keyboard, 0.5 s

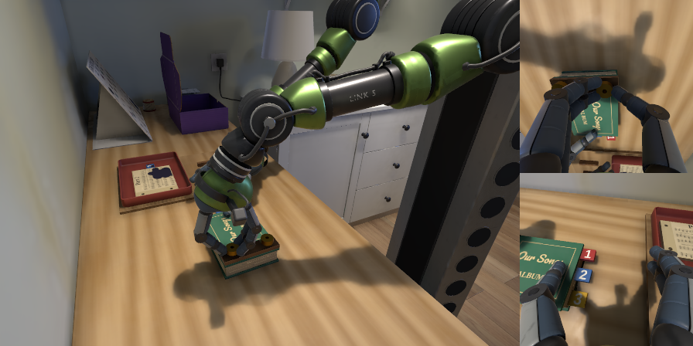R -101 371 586, -68 56 -47, -61 -9 78, 120, tips 0 -69 145, 12 68 147, -12 68 147. L -44 363 406, 6 100 2, -95 7 -29, 13, tips 0 15 144, 12 -15 146, -12 -14 146. Base. Camera 423, 1 47 88, 100 -2 0

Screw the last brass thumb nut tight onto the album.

R> x15 L> d2 r3 s1 q35 z11 thumb 0 12 2 index 0 -13 2 middle 0 -11 2
